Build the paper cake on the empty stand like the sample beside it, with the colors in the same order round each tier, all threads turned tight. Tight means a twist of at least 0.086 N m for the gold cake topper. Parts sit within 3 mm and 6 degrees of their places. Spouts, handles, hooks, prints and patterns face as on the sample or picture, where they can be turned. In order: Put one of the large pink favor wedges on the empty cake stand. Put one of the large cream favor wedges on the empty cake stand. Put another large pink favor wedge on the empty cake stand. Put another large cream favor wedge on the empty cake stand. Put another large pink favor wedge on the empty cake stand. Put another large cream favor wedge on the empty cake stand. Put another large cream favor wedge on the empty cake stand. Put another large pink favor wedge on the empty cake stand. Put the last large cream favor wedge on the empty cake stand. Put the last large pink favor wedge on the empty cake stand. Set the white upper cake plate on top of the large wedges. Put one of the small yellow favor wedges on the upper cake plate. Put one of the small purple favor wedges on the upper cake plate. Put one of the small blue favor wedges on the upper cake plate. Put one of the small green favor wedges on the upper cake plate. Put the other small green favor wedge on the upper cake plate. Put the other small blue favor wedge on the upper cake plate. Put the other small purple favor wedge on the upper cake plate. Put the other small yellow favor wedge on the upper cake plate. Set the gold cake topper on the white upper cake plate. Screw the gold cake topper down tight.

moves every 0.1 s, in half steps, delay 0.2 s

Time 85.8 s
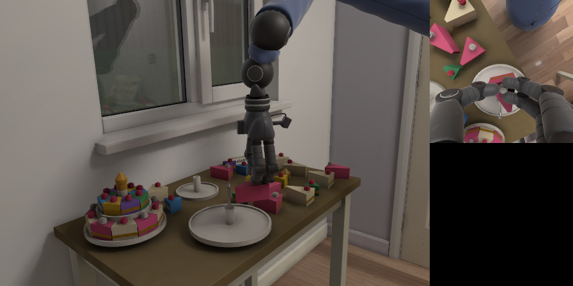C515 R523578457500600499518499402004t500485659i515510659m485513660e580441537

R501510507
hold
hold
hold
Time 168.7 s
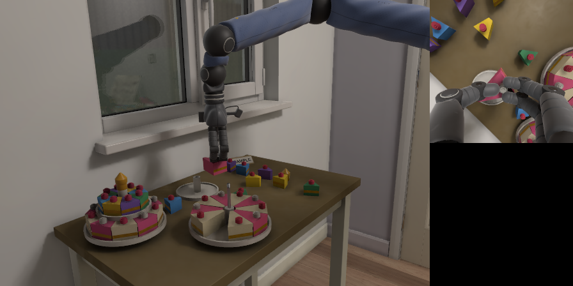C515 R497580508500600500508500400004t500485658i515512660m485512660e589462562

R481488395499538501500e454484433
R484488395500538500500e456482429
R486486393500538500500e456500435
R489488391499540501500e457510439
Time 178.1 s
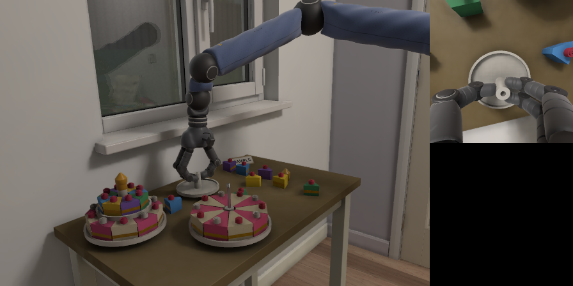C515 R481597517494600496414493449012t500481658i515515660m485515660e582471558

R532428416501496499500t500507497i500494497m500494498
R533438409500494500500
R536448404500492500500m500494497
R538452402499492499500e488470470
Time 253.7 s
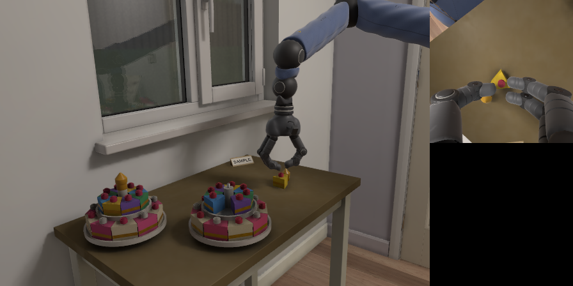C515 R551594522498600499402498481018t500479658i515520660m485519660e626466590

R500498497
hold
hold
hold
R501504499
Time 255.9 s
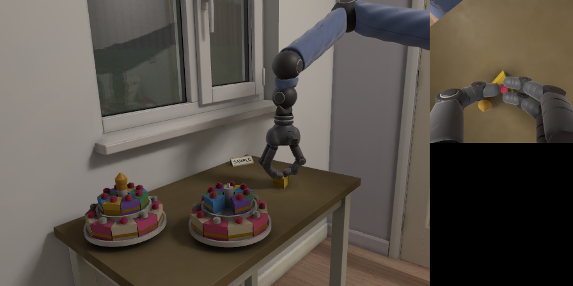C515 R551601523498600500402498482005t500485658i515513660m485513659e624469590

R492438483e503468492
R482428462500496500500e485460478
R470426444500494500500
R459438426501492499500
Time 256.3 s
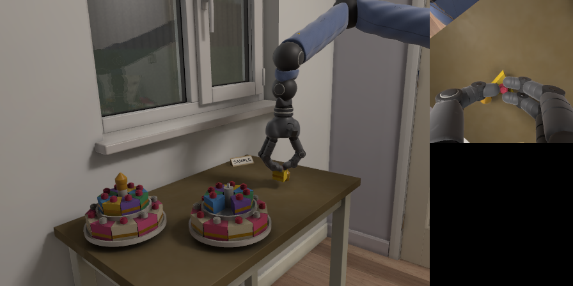C515 R550593521498600499402497482005t500485658i515512660m485513660e625465589

R452452416501492499500e431468446
R450462410500488500500e429470441
R451466409500486500500e432472438
R451466409500484500500e433478437
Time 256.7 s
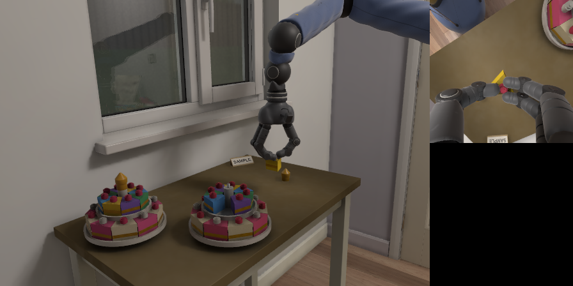C515 R540579505498600500403498475005t500485658i515512660m485513660e610454576

R450466407499482501500e436480434
R450468407499478501500e440478433
R450468407499476501500e442480431
R451468409500476500500e445482428
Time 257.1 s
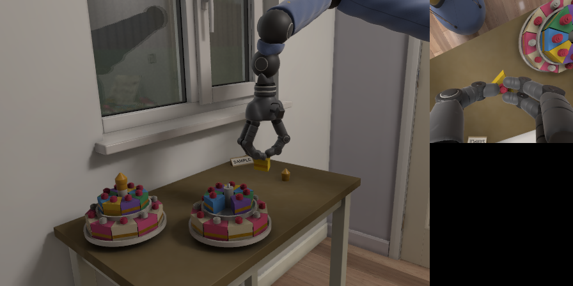C515 R530573489498600499406498465005t500485658i515512660m485513660e599449565

R450466410500476500500e446482424
R451466409499478501500e451486426
R451466409499480501500e452486425
R451474409499482501500e452490419
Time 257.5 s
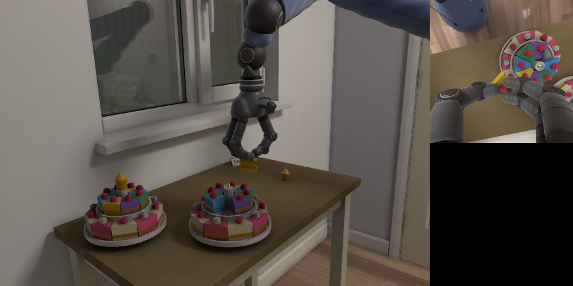C515 R519567469499600499414498449004t500485658i515512660m485513660e586444548

R451480409499484501500
R456498420501486501500
R464518435501488501500
R476540454499490501500
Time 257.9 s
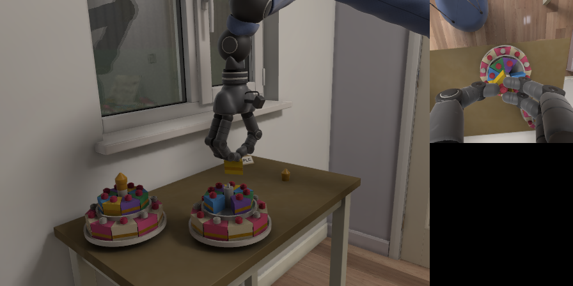C515 R508561450499600498422498438004t500485658i515512660m485513660e576441531

R486550473499492501500e473534479
R495542486e483524488
R499526493
R503510497
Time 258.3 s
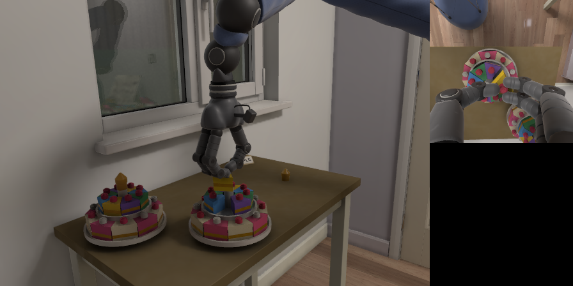C515 R501569440499600498427498432004t500485658i515512660m485513660e569446521

R501502499
hold
hold
hold
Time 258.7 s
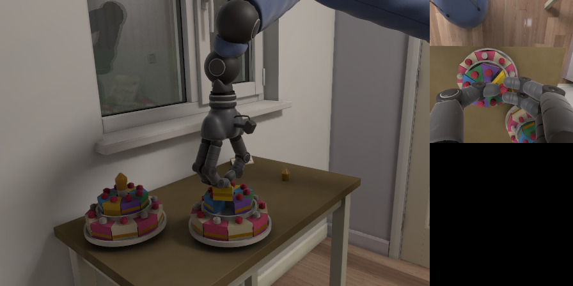C515 R501573440498600498427498432004t500485658i515512660m485513660e567448520

R504504499500496503500
R506514500500494503500
R504528504500496503500
R504538507500496503500
R505536506
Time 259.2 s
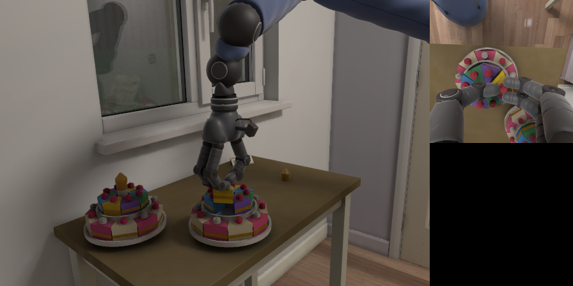C515 R501576440497600498429496430004t500485658i515512660m485513660e567450522

R503526503500500500500t500503499i500497499
R503516500t500501500i500499500m500499500
R501510499t500499500i500501500m500501500e496506498
Rt500498500i500502500m500502500
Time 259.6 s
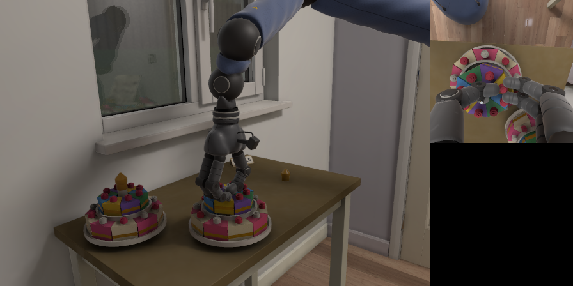C515 R502583442497600498430496429005t500485658i515512660m485513660e566454523

Rt500497500i500504500m500504500
Rt500496500i500504500m500504500
hold
Rt500497499
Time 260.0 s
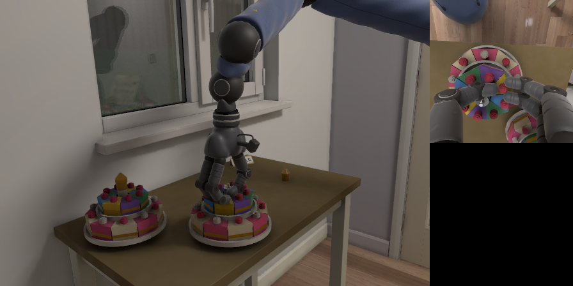C515 R502583442497600498430496429012t500482658i515516661m485516660e566453523

hold
hold
R501494499
R501488499
R503478500t500493501i500507500m500507500
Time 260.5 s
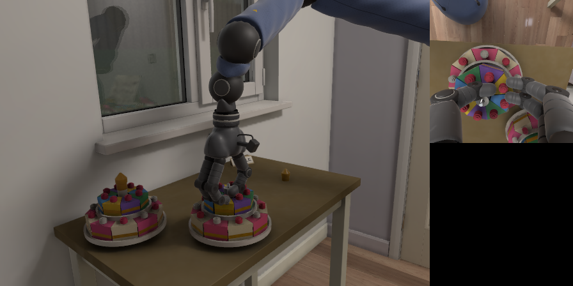C515 R502583442497600498430496429016t500479657i515517661m485518660e566453523

R506462503t500486501i500512500m500512500
R511454515500496500500t500490501
R523460536500492500500t500496500
R535478558500484500500e536480551
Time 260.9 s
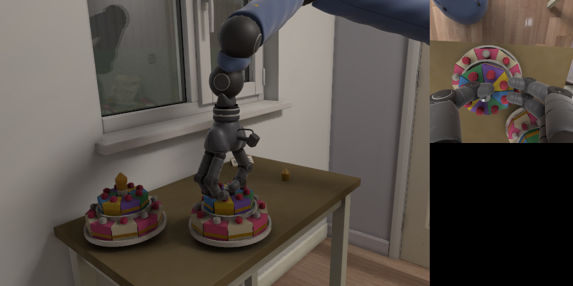C515 R502579442496600498430496429028t500473658i515523661m485523660e567451524

R541492571500474500500t500501500e540484558
R544502574501468499500e540492561
R544510574501464499500i500500499e540498561
R542514572501462499500e542500560
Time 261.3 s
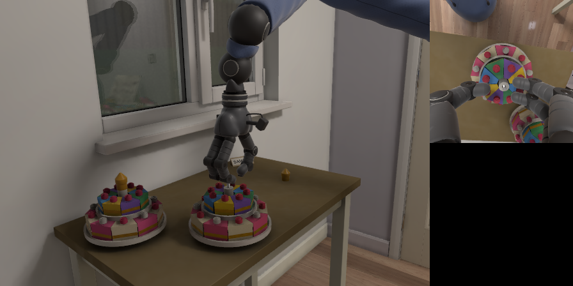C515 R508574453496600497439495421038t500469658i515529661m485529660e575446534

R542512572501462499500e543500558
R544514574501462499500e543502558
R544512574501460499500e544502557
R544514574501460499500e546504556
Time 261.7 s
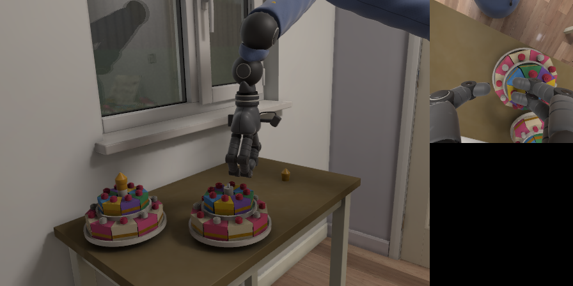C515 R518577469497600497462496407038t500469658i515529660m485530660e585445547

R542514575501462499500e547530568
R542512575501462499500e548540573
R542514575501462499500e550542571
R542514572501462499500e551546570
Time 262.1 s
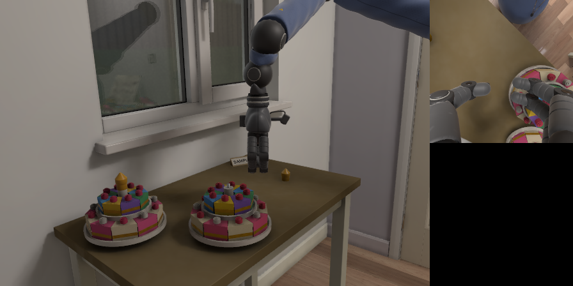C515 R528581488499600496494496400038t500469658i515529660m485530660e598449564

R542514572501462499500e554538562
R544512574501462499500
R544512574503460500500
R542512572503460500500e559538555
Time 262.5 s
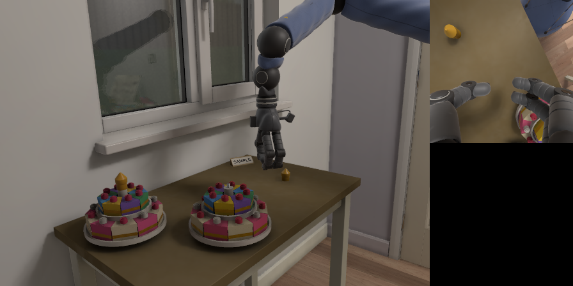C515 R536584502500600496519496402038t500469658i515529660m485530660e607455575

R542514572501462499500e560548556
R544516574501462499500e565534549
R542516575503462500500
R541518568503464500500
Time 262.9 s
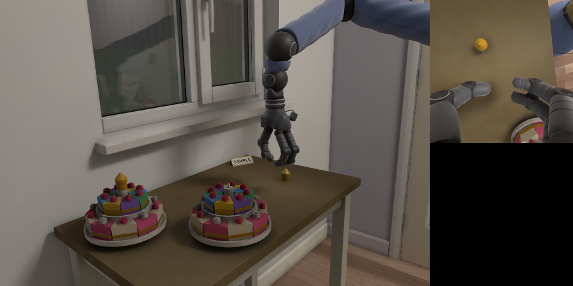C515 R547588520501600497550496413038t500469658i515529660m485530660e624463588

R536522559501466499500
R528526548501472499500
R514522527501482499500e515512510
R507516510503490500500
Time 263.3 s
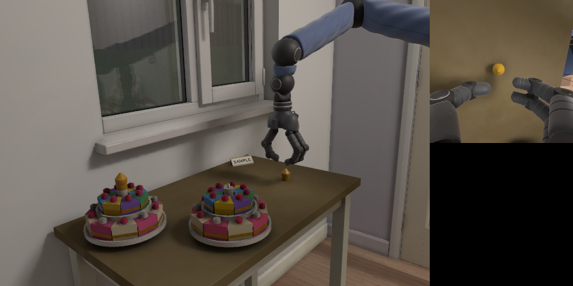C515 R554592533502600498569497427038t500469658i515529660m485530660e634466594

R503506500
R503500497
R501496499500500500500
R501498499
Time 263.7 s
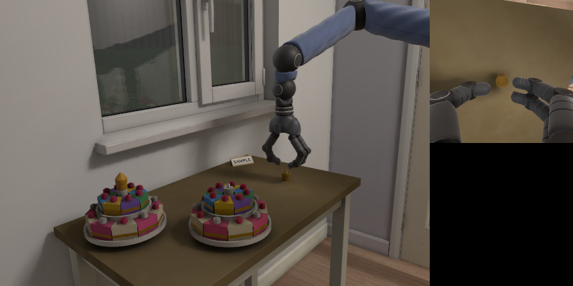C515 R556596537502600499575497434038t500469658i515529660m485530660e636468595

hold
hold
hold
hold
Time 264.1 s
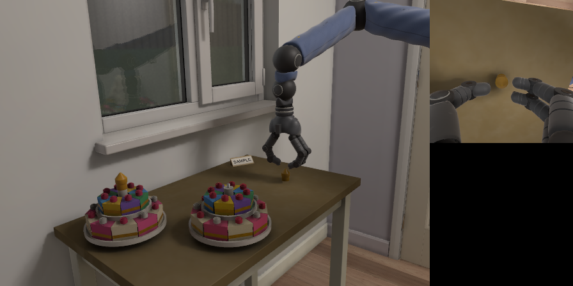C515 R556597537502600498575497434038t500469658i515529660m485530660e636468595

R502502496
R502512496
R500528497e497530508
R500538497e494550511
R500540497e497544511
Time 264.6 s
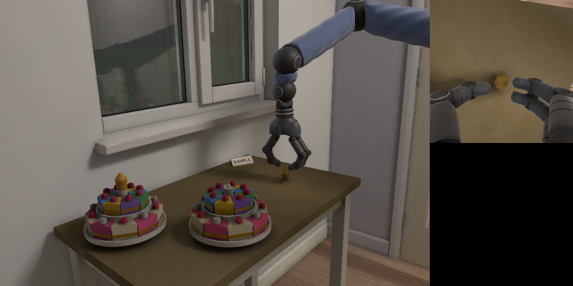C515 R556599537502600499575497434038t500469658i515529660m485530660e635469595

R500532497t500504500i500496500m500495499
R503520497t500505500i500495500
R503508497m500495500
R501502499t500503500i500495500m500495500
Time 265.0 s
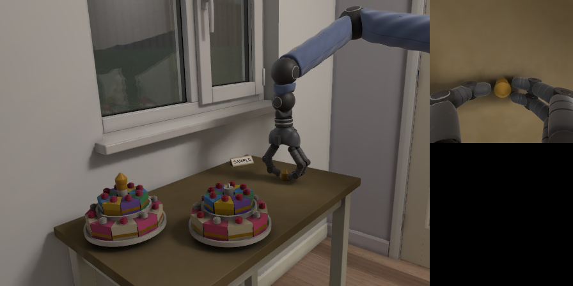C515 R556607537503600499575497434034t500471658i515527660m485527660e633476596

Rt500502500i500495500m500495500
Rt500503500i500495500m500495500
Rt500503500i500495500m500495500
Rt500499500i500500501m500495500
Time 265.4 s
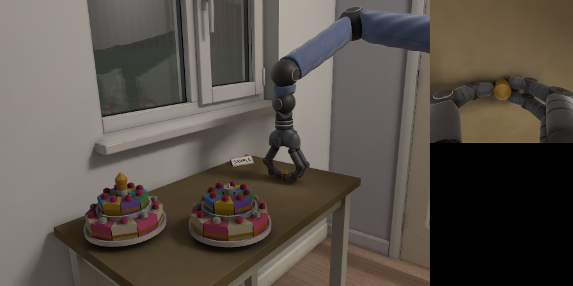C515 R556608537503600499575497434024t500475659i515521660m485521660e633477596

Rt500500499i500499499m500500499
Rt500504497i500497498m500498498
Rt500506497
Rt500505498
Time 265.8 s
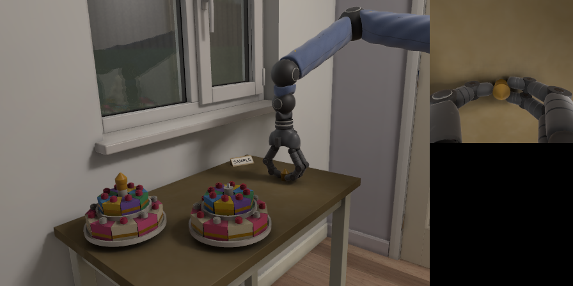C515 R556608537502600499575497434022t500475658i515520660m485519660e633477596

R502488496t500505499i500496499m500496499
R502476496
R495456488500498500500i500495499
R490442477500494500500t500505498m500495498
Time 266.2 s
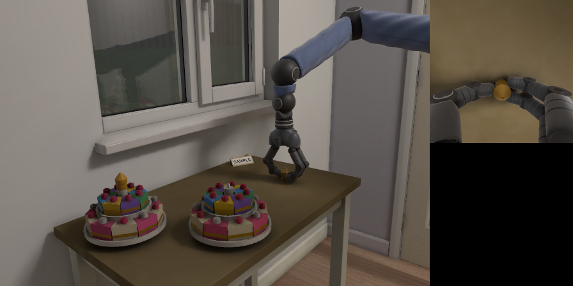C515 R556606537502600499575497434020t500477658i515519660m485519660e633476596

R478436458500486500500t500506498i500495498e473466479
R468440442500476500500e455460469
R462448432500468500500i500494498m500495498e441464459
R459456426500462500500e438466457
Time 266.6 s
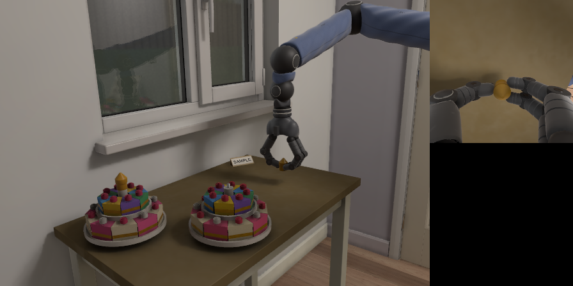C515 R552595531502600498580497440020t500477658i515519660m485519660e631471594

R458464425500460500500e435470454
R458468425500462500500t500507497i500494497m500494498e435470451
R456470423500462500500
R456470420500462500500
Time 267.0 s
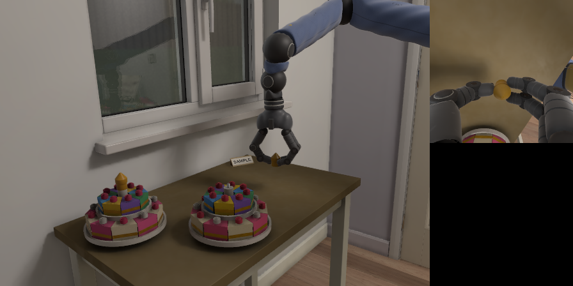C515 R542586514503600500594497467019t500477658i515519660m485518660e614461582

R456474420500460500500
R455476422499460501500e441480443
R456476420499462501500e444476440
R458476422499462501500
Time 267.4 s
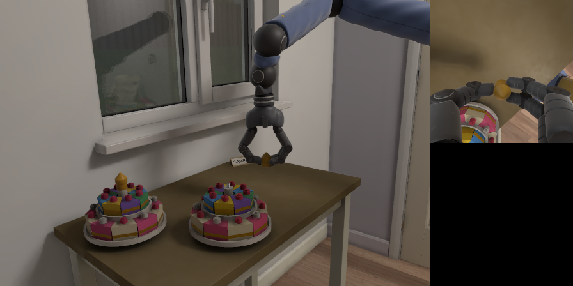C515 R533582500503600500600497492019t500477658i515519660m485518660e603457573

R458476422500462500500
R456476423500462500500
R456476420499462501500
R456476420499462501500e453482429
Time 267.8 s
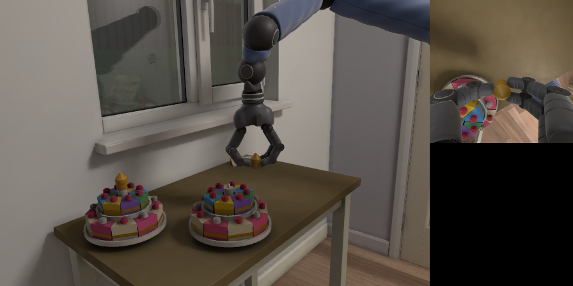C515 R523577483503600501598497521019t500477658i515519660m485518660e591452559

R456478420500460500500e453480423
R456480420500460500500e455484422
R455484422499464501500e459492429
R459488426499466501500e462494429
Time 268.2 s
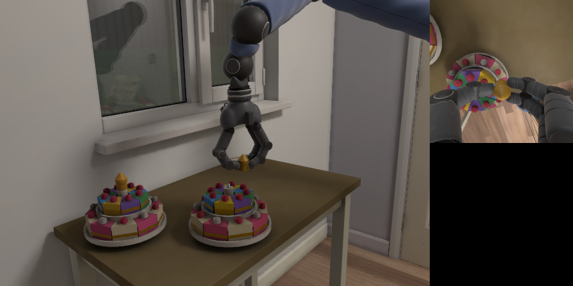C515 R513573467503600501588497548019t500477658i515519660m485518660e580447543

R467498441500474503500
R478506455500484503500
R488512475
R496510490500498500500
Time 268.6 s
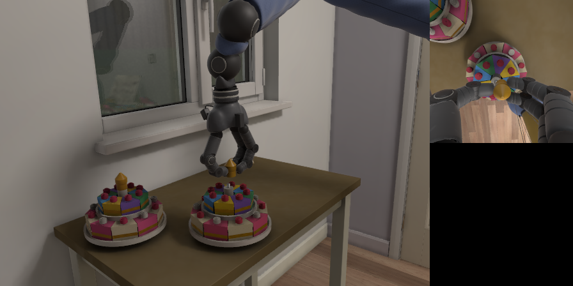C515 R504572452502600502574497567019t500477658i515519660m485518660e571445526

R501506499
R503502497
R503500497
hold
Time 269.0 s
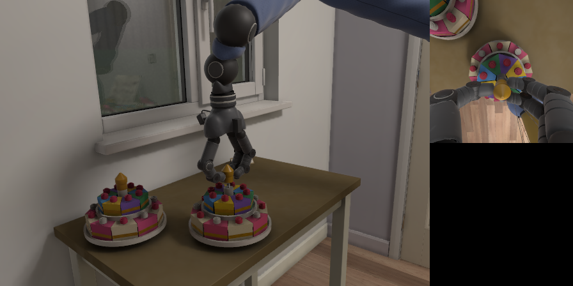C515 R503574451502600502574497568019t500477658i515519660m485518660e570446525

hold
R501500499
R503502497503500500500
R503502497
hold
R501498499
